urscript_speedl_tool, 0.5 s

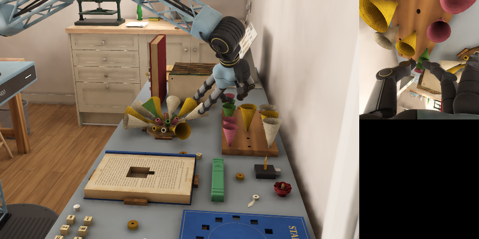R 185 411 1188, 19 83 52, -97 25 -4, 13, tips 0 -20 176, 30 121 160, 0 17 178, -30 125 157. Base. Camera 1379, 0 38 92, 100 0 0

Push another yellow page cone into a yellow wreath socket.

speedl(in_tool([0.014, -0.025, 0.008, 0.01, -0.06, 0.17]), a=5)
rq_move(232)
set_thumb([0.000, 0.000, 0.000])
set_index([0.000, -0.004, 0.004])
set_middle([0.000, 0.000, 0.000])
set_ring([0.000, 0.000, 0.000])
set_base([0.000, 0.000, 0.000])
